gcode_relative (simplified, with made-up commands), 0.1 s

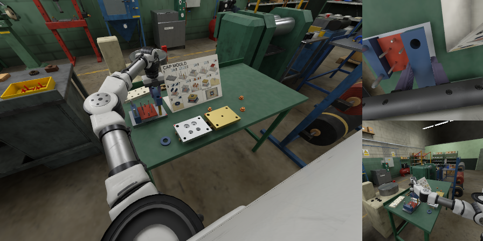R 886 -176 149, 1 0 -100, 0 -100 0, 34. Base. Head -26 47. Camera 243 -35 605, 62 -30 -73, -43 -90 0

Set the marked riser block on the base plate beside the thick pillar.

G91 G1 X-0.1 Y-0.1 Z-0.4 A0.0 B0.0 C0.0 S0.0
